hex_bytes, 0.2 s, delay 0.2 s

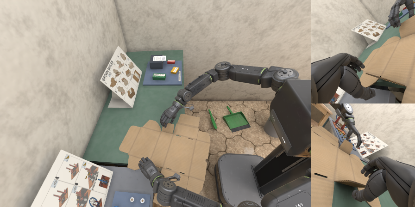R -2 788 520, -31 90 -30, -65 -44 -62, 45, tips 13 10 104, 17 68 105, 3 69 105, -11 70 103, -23 71 92. L -110 783 271, -25 90 35, 53 43 -73, 56, tips 13 -6 104, 18 -75 105, 3 -75 105, -11 -77 102, -23 -77 91. Base. Camera 844, -7 75 66, 100 10 0

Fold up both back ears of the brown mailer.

8008008008008008006F98008008008008008008008008008008008008008008007FF8068098008008003FD800800800800800800800800800800800800800800800800800800
